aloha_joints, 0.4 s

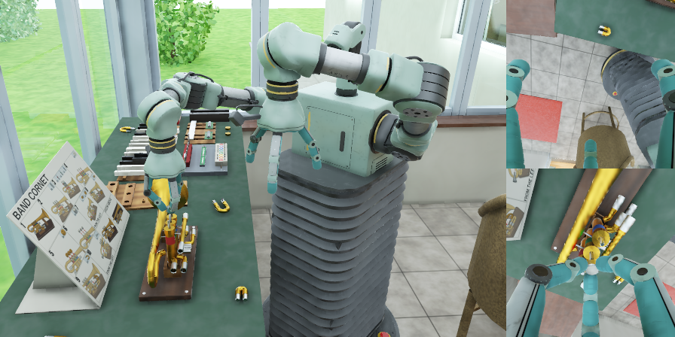R joints 108 17 -100 62 -110 115 50, 605 -120 202, 0 0 -100, -72 69 0, 13, tips 0 -13 146, 14 8 146, -12 7 146. L joints 129 24 -104 73 -104 130 -88, 517 153 361, 0 0 -100, 0 -100 0, 142, tips 0 82 147, 71 -41 147, -71 -41 147. Torso joints 263. Base. Camera 1136 657 735, -66 -62 -43, -68 73 0
[2.248, 0.413, -1.809, 1.265, -1.814, 2.262, -1.541, 1.00, 0.000, 0.082, 0.147, 0.071, -0.041, 0.147, -0.071, -0.041, 0.147, 1.886, 0.294, -1.750, 1.090, -1.928, 2.000, 0.881, 0.09, 0.000, -0.013, 0.146, 0.014, 0.008, 0.146, -0.012, 0.007, 0.146, 0.263, 0.000, 0.000, 0.000]

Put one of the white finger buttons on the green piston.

[2.248, 0.412, -1.809, 1.265, -1.814, 2.262, -1.541, 1.00, 0.000, 0.082, 0.147, 0.071, -0.041, 0.147, -0.071, -0.041, 0.147, 1.881, 0.296, -1.749, 1.095, -1.930, 1.995, 0.886, 0.00, 0.000, -0.008, 0.144, 0.007, 0.005, 0.143, -0.006, 0.004, 0.144, 0.263, 0.000, 0.000, 0.000]
